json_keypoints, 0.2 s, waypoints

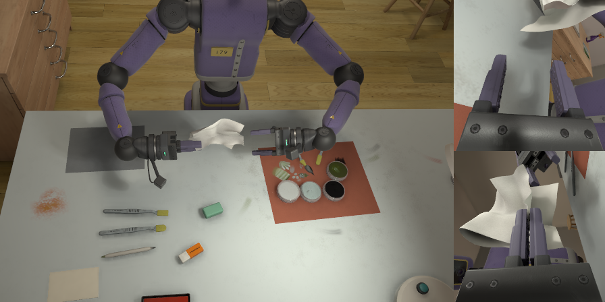R 410 -108 105, 0 100 5, 0 5 -100, 2. L 392 51 89, -12 -96 -26, -70 -10 71, 45. Camera 983 -156 958, -54 12 -83, 8 99 9
{"right": {"points": [410.1, -228.3, 99.7, 410.0, -108.9, 116.2, 410.0, -107.9, 94.7]}, "left": {"points": [407.1, 166.3, 119.8, 369.6, 48.0, 112.0, 414.9, 54.3, 66.4]}}

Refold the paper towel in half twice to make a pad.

{"right": {"points": [414.8, -227.2, 102.0, 414.7, -108.7, 122.9, 414.7, -106.8, 103.0]}, "left": {"points": [417.9, 161.3, 121.4, 371.2, 46.5, 111.4, 425.5, 45.6, 76.5]}}
